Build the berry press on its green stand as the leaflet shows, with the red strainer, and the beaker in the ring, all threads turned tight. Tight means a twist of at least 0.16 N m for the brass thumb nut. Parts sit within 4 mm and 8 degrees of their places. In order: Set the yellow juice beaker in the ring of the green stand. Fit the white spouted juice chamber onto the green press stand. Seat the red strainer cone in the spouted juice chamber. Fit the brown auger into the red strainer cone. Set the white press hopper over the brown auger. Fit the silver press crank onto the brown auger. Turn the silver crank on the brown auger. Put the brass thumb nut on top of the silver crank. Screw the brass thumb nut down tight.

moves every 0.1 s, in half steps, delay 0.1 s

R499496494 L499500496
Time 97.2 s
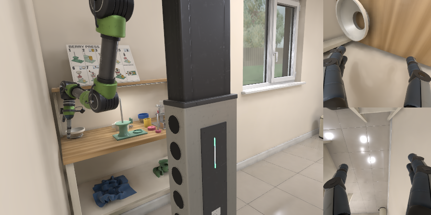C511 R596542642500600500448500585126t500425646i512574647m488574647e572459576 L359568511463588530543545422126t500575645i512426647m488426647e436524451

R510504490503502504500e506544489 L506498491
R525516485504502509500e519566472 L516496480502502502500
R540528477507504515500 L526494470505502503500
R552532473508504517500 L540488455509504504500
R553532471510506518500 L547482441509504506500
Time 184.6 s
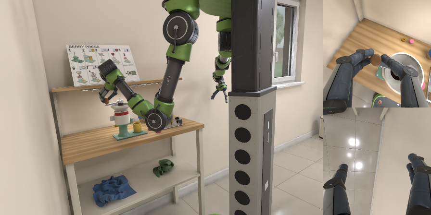C511 R632570681479598501434485573126t500425646i512574647m488574647e616489611 L418531519447572544564500577016t500516645i512485646m488480647e495550455

L495500505502508500500
L493498507502508500500m500508497
L495500505502506500500
L498500500500504500500
hold
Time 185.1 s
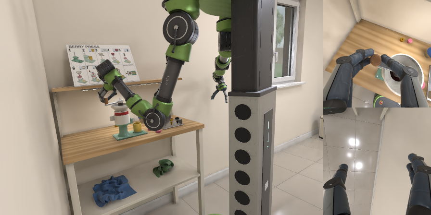C511 R632570681479598501434485573126t500425646i512574647m488574647e616489611 L417531520449572547567500574016t500516645i512485646m488480647e493549456

L502498498
Li500500501
hold
R497498496502498500500 Lt500498499i500501500m500506498
R489506504505492495500 Lt500499500i500500499m500502500
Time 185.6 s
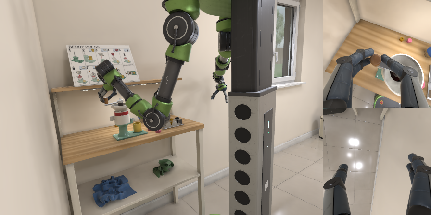C511 R632570681479598501434485573126t500425646i512574647m488574647e616489611 L417531520449572547568500573016t500516645i512485647m488480647e492549456

R478516511512484489500 L503496495t500501500m500499500
R466524515517476482500 L508482488t500502500i500498500m500498500
R455532511522470479500 L516464480t500504500i500497500m500498500
R450532504524468479500 L523442473t500505500i500496500m500497500
R446534497526468478500 L526432470t500508500i500493500m500495499
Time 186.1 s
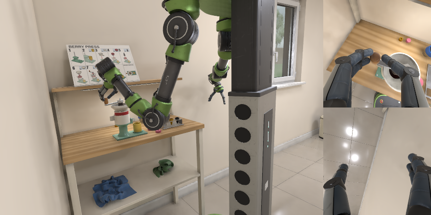C511 R627574684487599508424485563126t500425646i512574647m488574647e610504606 L419528519449572547568500573020t500518645i512483646m488478647e492548456

R447532491526468478500 L527434472i500493500m500498499
R448532486526468478500t500504500i500496500m500496500 L525450474
R449530482526468478500t500512500i500488500m500488500 L533486473499500496500
R449528480526466478500 L545524468499500494500
R450526478528466478500t500511499i500490499m500490499 L562560463498500488500
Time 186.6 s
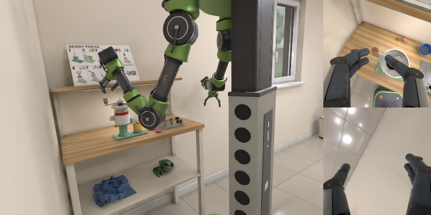C511 R616581683499597524409489539121t500430646i512568647m488568647e600527590 L424517514449572547568500573033t500526645i512476646m488475646e487547456

R452524477528468480500t500511499i500489499m500489499 L573578460495502487500
R454522475528468480500t500511500i500489500m500489500 L578588461494502483500
R454518475527468480500t500512500i500488500m500488500 L578594463492502483500
R454516475527466480500t500513500i500487500m500487500 L575598468490504482500
R454512475527466480500t500512500i500488500m500488500 L574600470488504480500
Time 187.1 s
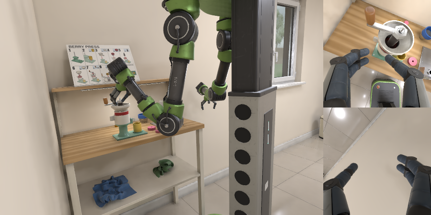C511 R604587679505589546401500512082t500450645i512549647m488549647e594541571 L441535506458579545569495573033t500526645i512475646m488475646e507553449

R454510475527466480500t500512500i500488500m500488500 L572602473486506480500
R455508472527466482500t500512500i500488500m500488500 L570604473486506480500
R457504470527466482500t500512500i500488500m500488500 L568606476485508479500
R457502468527466482500t500503500i500498500m500498500 L569606478485508479500
R456498466527466480500t500510498i500492499m500492499 L567606478483510479500
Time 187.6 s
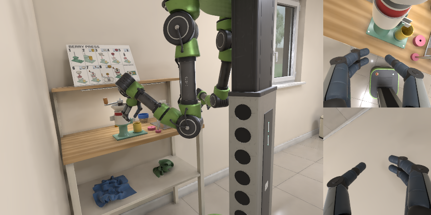C511 R595589674503577563402514487046t500468646i512531647m488531647e593550553 L457558500473589538571492570033t500526645i512475646m488475646e527555441

R454496465527466480500t500502500i500499500m500499500 L565608480483510479500
R455492462525466481500t500509498i500492499m500492499 L565608480483510477500
R457490460525466481500t500500501i500498501m500498501 L567608478483512477500
R460486455525464481500t500504500i500496500m500496500 L567606476483512479500
R462482453525464481500t500497501i500501500m500501500 L568606476483512479500
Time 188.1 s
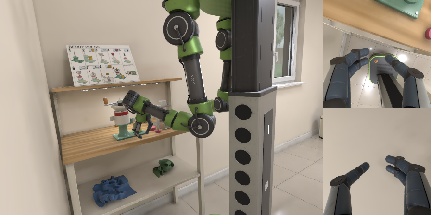C511 R585587666496565576411533468035t500474645i512526646m488526646e595554537 L471582496490596527575489566033t500526645i512475646m488475646e539553436

R463478448525464481500i500501500m500501500 L568604476483510479500
R462476447524466479500 L570604473481510479500
R462474445522466477500 L570602473484510481500
R462472445522464477500 L572602471484512481500
R460470443520464478500 L573600469484510481500
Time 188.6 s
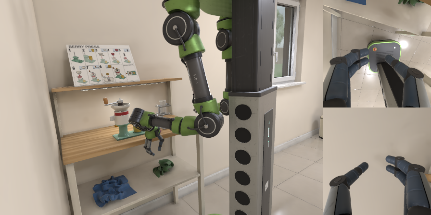C511 R577583657486553583427551455037t500472645i512527646m488527646e600555521 L485603491506599516577486562033t500526645i512475646m488475646e545552432

R460468443520464478500 L575600466484510483500
R455468442517464476500 L576598464484510483500
R453468442516462476500 L574594464486510482500
R451470443513462475500 L567582468489508484500
R452472447512464477500 L554566473491506488500
